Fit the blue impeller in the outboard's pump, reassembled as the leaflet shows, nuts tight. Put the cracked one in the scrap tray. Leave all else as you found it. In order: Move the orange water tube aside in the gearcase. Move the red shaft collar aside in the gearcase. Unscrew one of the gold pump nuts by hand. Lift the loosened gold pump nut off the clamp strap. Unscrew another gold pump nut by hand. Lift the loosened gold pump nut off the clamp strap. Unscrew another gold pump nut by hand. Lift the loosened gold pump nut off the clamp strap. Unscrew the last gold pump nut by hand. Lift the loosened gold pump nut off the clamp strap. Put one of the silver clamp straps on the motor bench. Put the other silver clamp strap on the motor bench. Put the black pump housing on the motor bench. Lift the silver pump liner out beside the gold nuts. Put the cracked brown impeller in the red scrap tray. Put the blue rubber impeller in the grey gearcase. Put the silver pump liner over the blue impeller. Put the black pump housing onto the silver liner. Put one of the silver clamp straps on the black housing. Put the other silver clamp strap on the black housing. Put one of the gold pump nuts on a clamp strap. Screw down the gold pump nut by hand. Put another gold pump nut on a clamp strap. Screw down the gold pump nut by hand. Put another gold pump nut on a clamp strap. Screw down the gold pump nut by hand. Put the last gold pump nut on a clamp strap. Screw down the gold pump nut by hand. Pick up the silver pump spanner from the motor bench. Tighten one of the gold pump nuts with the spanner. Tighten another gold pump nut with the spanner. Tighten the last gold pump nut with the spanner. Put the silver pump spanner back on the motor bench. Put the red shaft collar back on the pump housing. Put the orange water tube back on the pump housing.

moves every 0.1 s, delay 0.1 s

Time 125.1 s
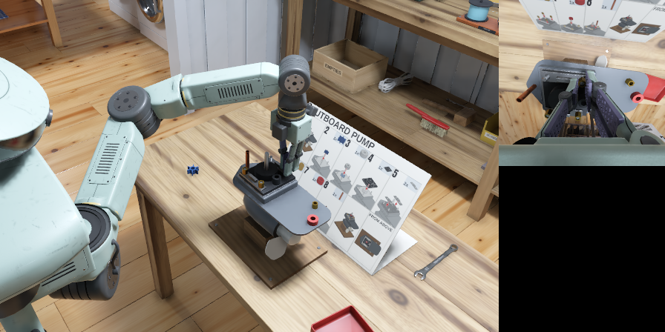C539 R525687482500600500577500436012e437647477

R500500500500440500500
R500500500500441500500
R500500500500442500500e499495498
R500500500500441500500
R501500500500441500500e501502501
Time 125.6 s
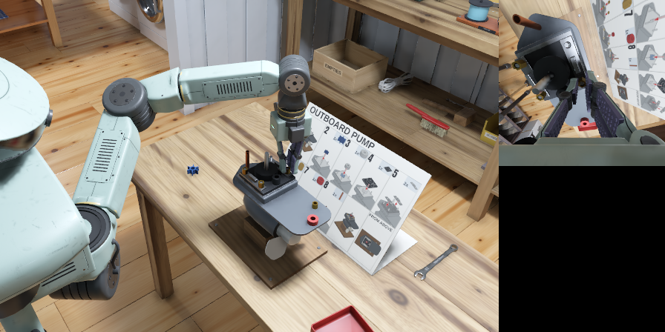C539 R525687482500600500592500540012e436641475

R501500500500445500510
R501500500500470500507
R500500500500496500500
R500500500500526500500e501509504
R500500500500548500500
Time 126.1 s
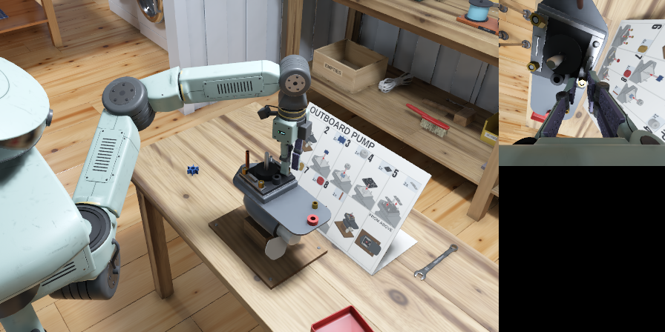C539 R525687482500600500558500581019e436640474

R500500500500558500500
R500500500500559500500
R500500500500558500500
R500500500500559500500
R500500500500559500500
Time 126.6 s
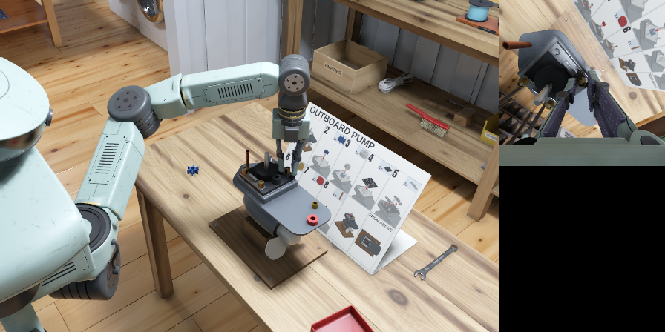C539 R525687482500600500599500487019e437647477

R500501501501559500500e501506502
R500501500500559500500e500501500
R500500500500554500490
R500500500500531500500
R500500500500502500500
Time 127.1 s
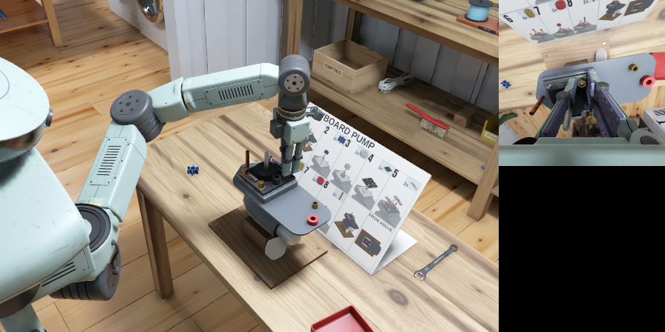C539 R525687482500600500540500408016e438650478

R500500500500474500500
R500500500500452500495
R500500500500443500500
R500500500500441500504
R500500500500442500500
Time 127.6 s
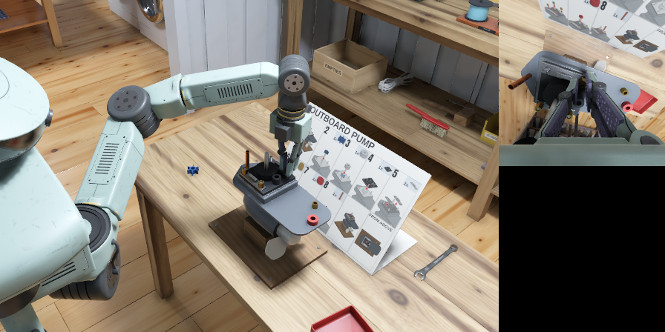C539 R525687482500600500589500455012e437647477

R500500500500440500500
R500500500500441500500
R500500500500441501500e500495498
R501500500500441501500e502500500
R501500500500446500500
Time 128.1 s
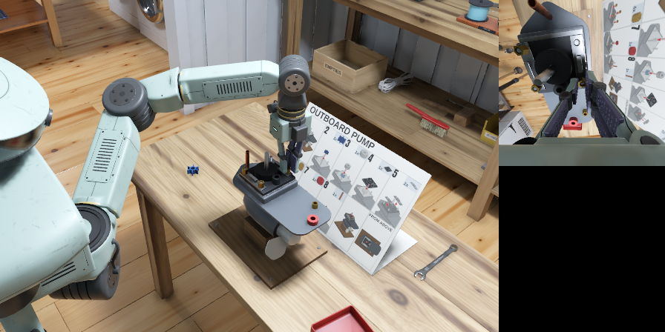C539 R525687482500600500586500551012e436641475

R501500500500466500500
R500500500500488500500
hold
hold
R500500500500503500510
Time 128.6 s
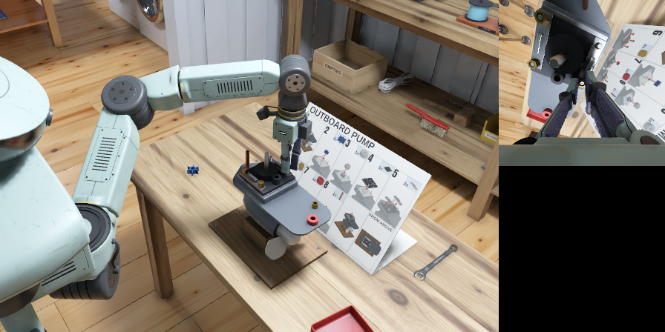C539 R525687482500600500549500587012e436639474

R500500500500510500507
R500500500500529500500
R500500500500548500500
R500500500500557500500
R500500500500559500500
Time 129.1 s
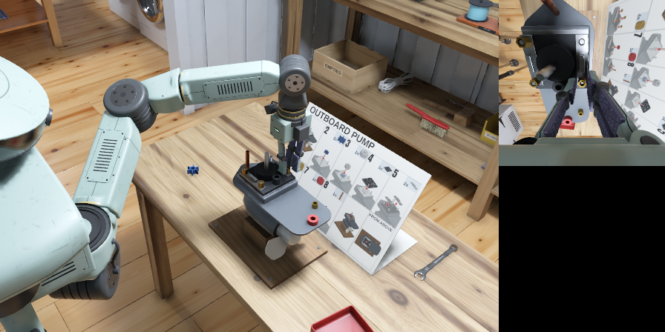C539 R525687482500600500586500552019e436642475

R500500500500560500500e503517506
R500500501500558500500
R501501501500558500500
R501500500500560500500
R500500499500558500500e499499500
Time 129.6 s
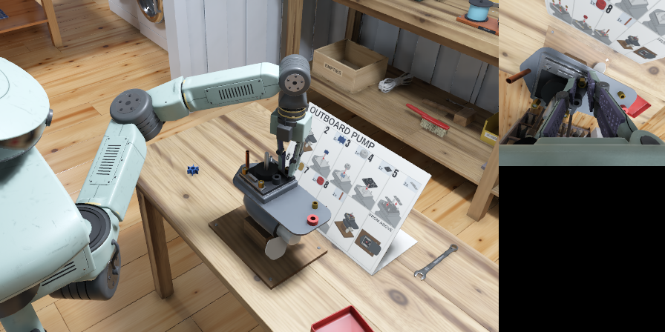C539 R525687482500600500584500446019e438649478

R500500500500554499490
R500500500500532500500
R500501500500503500500
R500500500500473500500
R500500500500452500500
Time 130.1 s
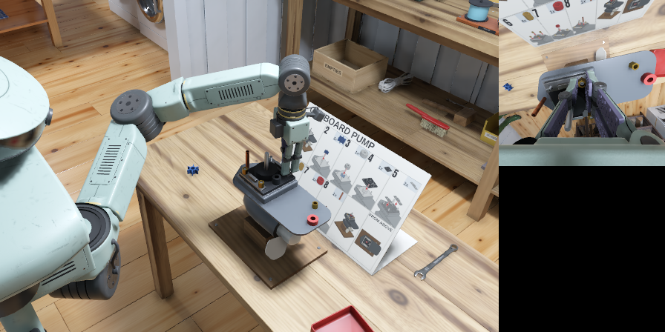C539 R525687482500600500546500411013e438650478

R500500500500442500500
R500500500500442500495
R500500500500441500500
R500500500500440500500
R500500500500441500500
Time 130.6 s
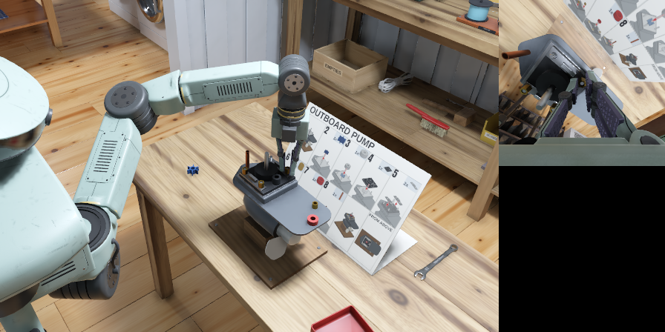C539 R525687482500600500600500498012e436644476

R501500500500441500504e501496498
R501500500500442501500
R501500500500445500510e500493496
R501500500500469500507
R500500500500497500500
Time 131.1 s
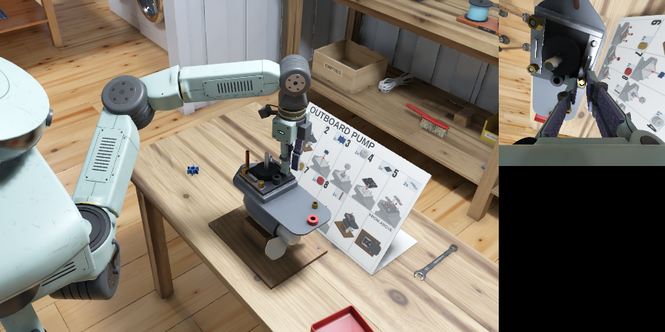C539 R525687482500600500553500585018e436639474

R500499500500527500500
R499500500500548500500
R500500500500557500500
R500501500500559500500
R500500500500558500500
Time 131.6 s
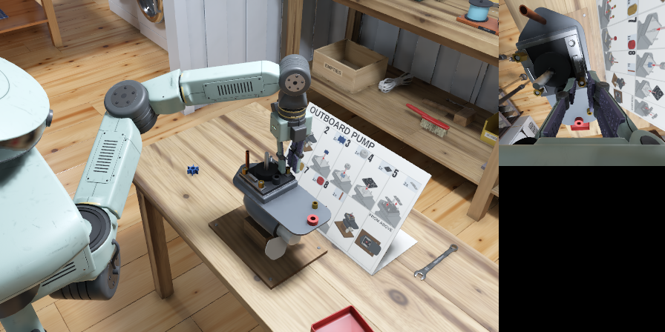C539 R525686482500600500595500531019e436643475

R500500500500559500500
R500500500500558500500
R500500501500558500500
R500501500500558500500
R500501500500554500489e500499500
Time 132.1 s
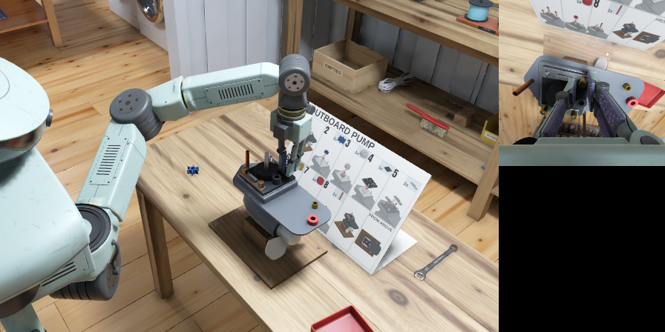C539 R525686482500600500570500429019e438649478

R500500500500531500500
R500500500500503500500
R500500500500474500500
R500500500500452500500
R500500500500443500500
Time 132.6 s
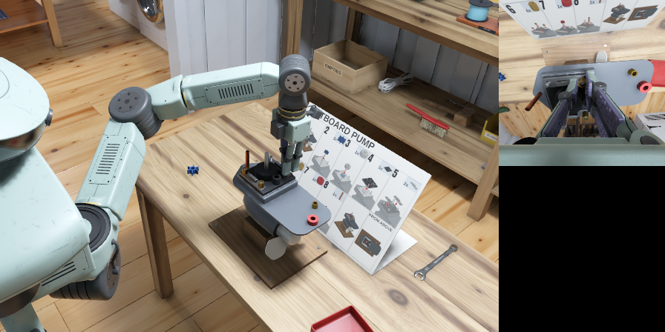C539 R525687482500600500553500415012e438648477

R500500500500441500495
R500500500500441500504
R500500500501441500500
R501500500501442500500e500497499
R501500500500441500500
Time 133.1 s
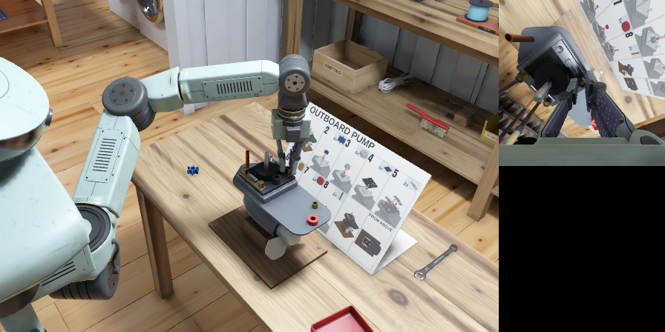C539 R525687482500600500598500520012e436640475

R501500500500442500500e500498499
R500500500500444500500e500502501
R500500500500465500500
hold
hold
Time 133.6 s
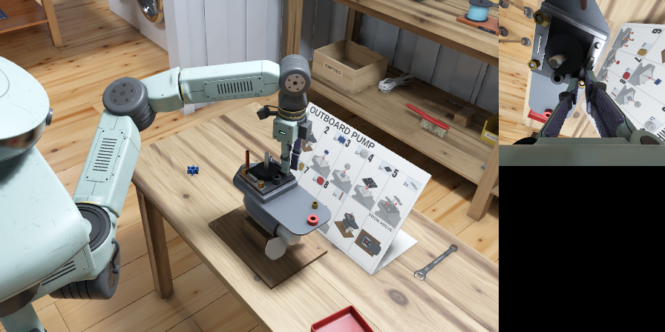C539 R525686481500600500549500587012e436641475

R500500500500500500500
hold
R500500500500501500510
R500500500500503500507
R500500500500509500500
R500500500500528500500
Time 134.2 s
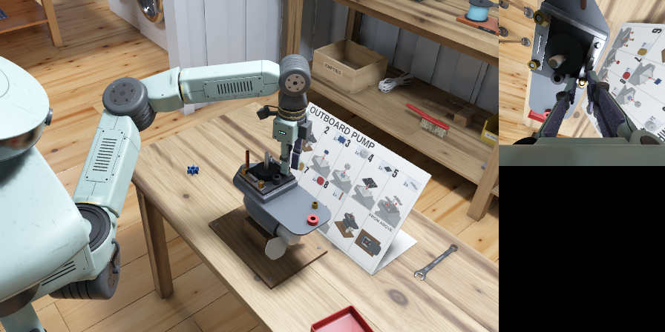C539 R525686482500600500552500585019e436641475

R500500500500548500500
R500501500500557500500
R500501501500558500500
R500500500500559500500
R500500500500559500500e504516505
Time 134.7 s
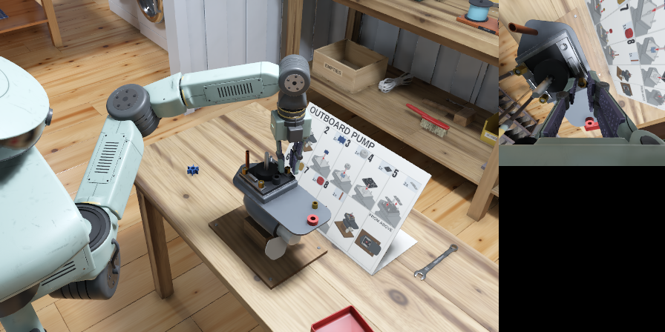C539 R525687482500600500600500509019e437646477

R500500500500558500500
R501500500500560500500e501501500
R501500500500558500500
R500500500500554500490
R500501501500531500500
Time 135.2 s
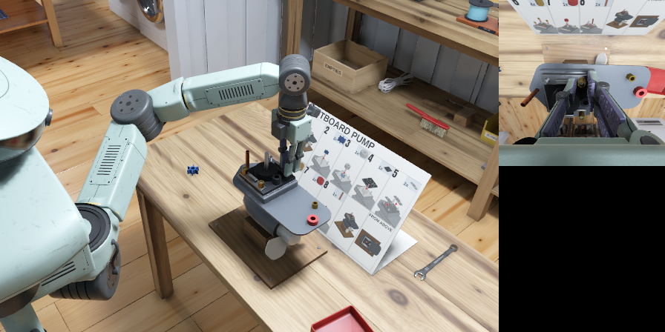C539 R525686482500600500553500415019e438650478

R500500501500502500500
R499500500500473500500
R500499500500452500500
R500499500500444500495
R500499500500442500504
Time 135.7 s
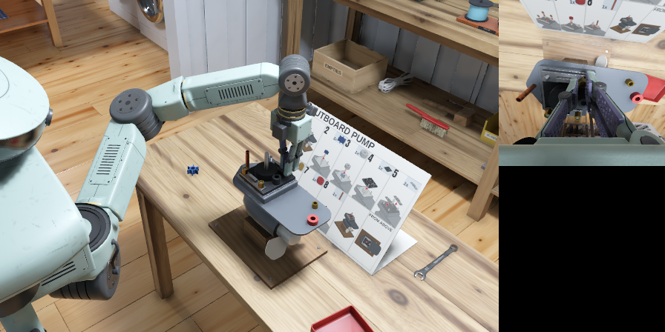C539 R525687482500600500577500437012e438649478

R500499500501441500500
R500499500501440500500
R500499500500442500500
R500499500500441500500e499488495
R501499500500441500500e500496498
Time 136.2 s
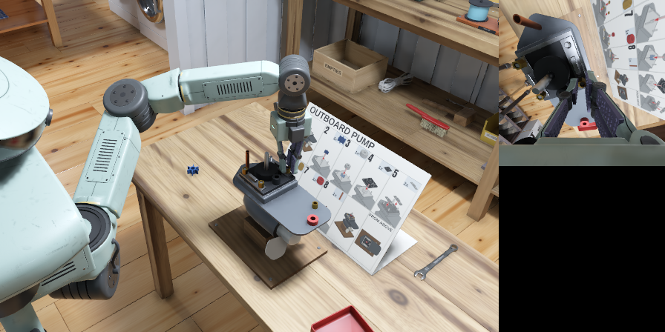C539 R525687482500600500591500541012e436642475

R501499500500446500510
R501499500500469500507
R500499500500497500500
R500501500500527500500e501511505
R500501500500548500500
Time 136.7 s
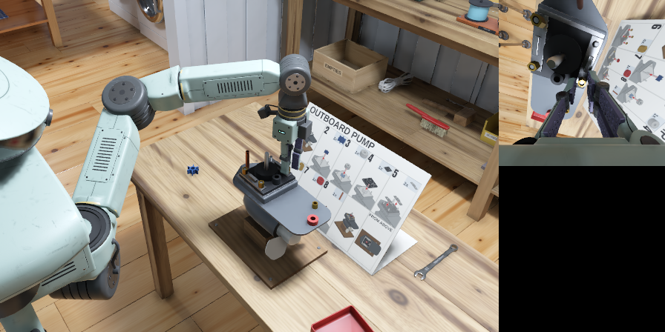C539 R525686482500600500559500581019e436639474

R500501500500557500500
R499500500500558500500
R500500500500559500500
R500500500500559500500
R500500500500559500500
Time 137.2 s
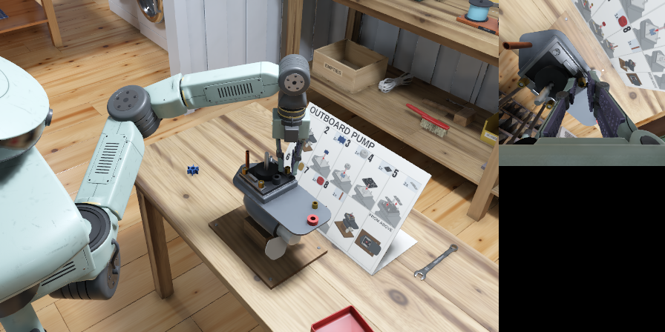C539 R525686482500600500599500488019e437647477

R500500500501560500500
R500501500500559500500e501501500
R501501500500555500490
R500499501500531500500
R500500500500503500500
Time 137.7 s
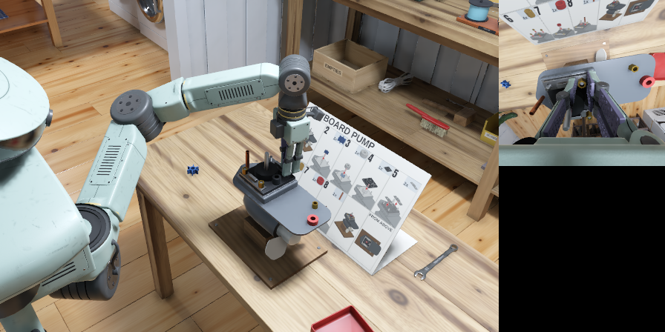C539 R525687482500600500540500408016e438650478

R500500500500473500500
R500500500500451500495
R500500500500443500500
R500500500500442500504
R500500500500442500500
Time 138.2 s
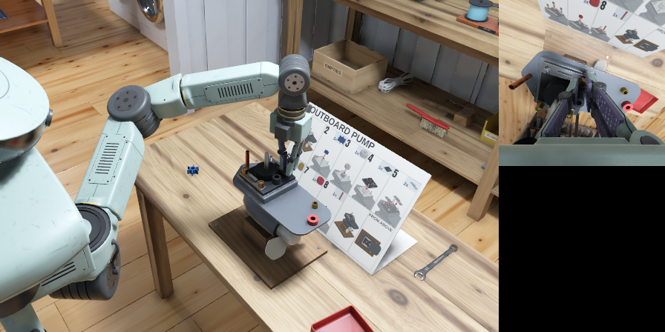C539 R525687482500600500584500446012e437647477

R500500500500442500500
R500500500500440500500
R500500500500441500500e500497499
R501500500500441500500
R501500500500446501500
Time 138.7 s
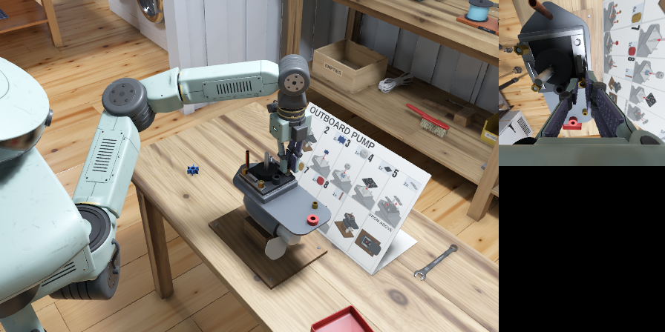C539 R525686482500600500580500560012e436641475

R501500500500466500500e500494497
hold
hold
hold
R500500500500503500510
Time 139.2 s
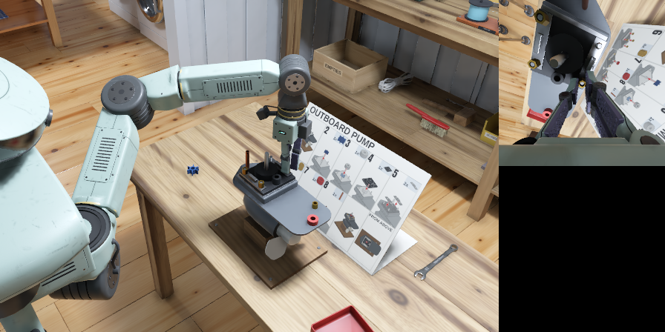C539 R525686482500600500549500587012e436639474

R500500500500510500507
R500500500500529500500
R500500500500548500500
R500500500500557500500
R500500500500559500500
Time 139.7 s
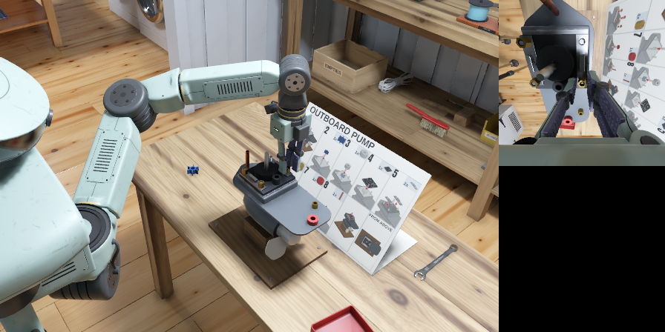C539 R525686482500600500586500551019e436642475

R500500500500559500500
R500500501500557500500
R500501501500559500500
R500501500500558500500
R501500499500559499500
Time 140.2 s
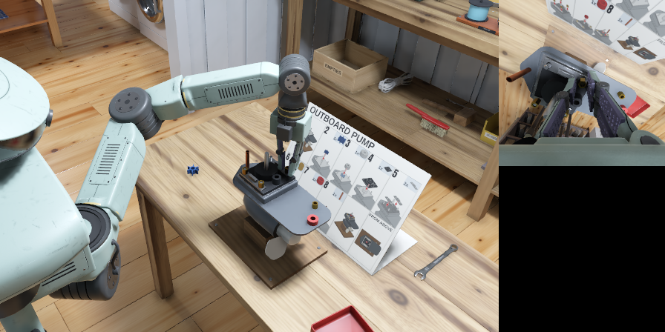C539 R525687482500600500584500446019e438648478

R500500500500555500490e499499500
R500500500501532500500
R500500500500503500500
R500500500500474500500
R500500500500452500500
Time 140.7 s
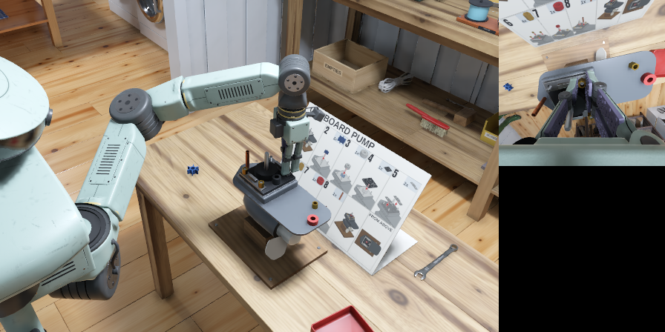C539 R525687482500600500546500411013e438649478

R500500500500442500495
R500500500500441500500
R500500500500441500504
R500500500500440500500
R500500500500440500500e499495498
